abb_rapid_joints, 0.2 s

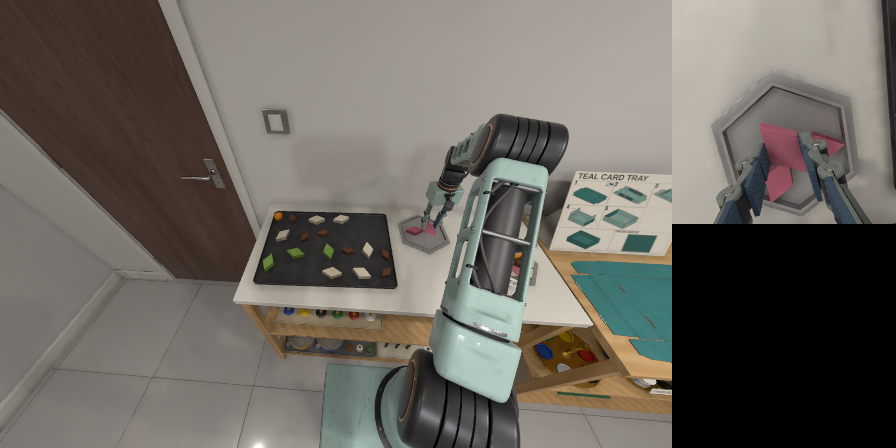R joints 20 53 3 74 -3 54 -22, 609 -187 84, 0 0 -100, -11 99 0, 34. Torso joints 438. Base. Camera -1 139 714, 68 4 -73, 6 -100 0
MoveAbsJ [19.6,52.5,3.1,74.0,-3.4,53.6,-22.1], vmax, fine, tool0;
g_MoveTo 34.2;
Set_torso [438.0];
Set_base [0.0,0.0,0.0];

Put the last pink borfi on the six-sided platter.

MoveAbsJ [20.6,53.3,2.2,74.2,-3.1,52.3,-21.2], vmax, fine, tool0;
g_MoveTo 32.4;
Set_base [0.0,0.1,0.0];
